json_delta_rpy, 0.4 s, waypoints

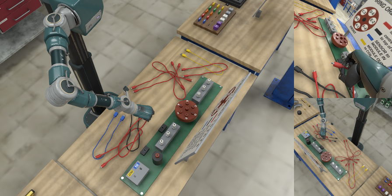R 509 -178 930, 3 6 -100, 84 53 5, 0, tips 18 37 105, 19 53 107, 6 45 63, -10 42 57, -22 41 51. Base. Camera 889 -722 2181, -30 44 -85, 87 49 -5

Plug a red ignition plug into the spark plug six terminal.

{"arm": {"position": {"x": 22.5, "y": -15.2, "z": 41.5}, "rotation": {"roll": -9.6, "pitch": -11.7, "yaw": 8.9}, "thumb": {"thumb_x": 2.4, "thumb_y": 17.0, "thumb_z": -9.9}, "index": {"index_x": 3.9, "index_y": -15.6, "index_z": -10.9}, "middle": {"middle_x": 0.0, "middle_y": 0.3, "middle_z": -0.5}, "ring": {"ring_x": -0.5, "ring_y": 0.4, "ring_z": -0.5}, "little": {"little_x": 0.2, "little_y": 0.4, "little_z": 0.1}}, "base": {"forward": -0.1, "left": 0.0, "turn_left": 0.0}}
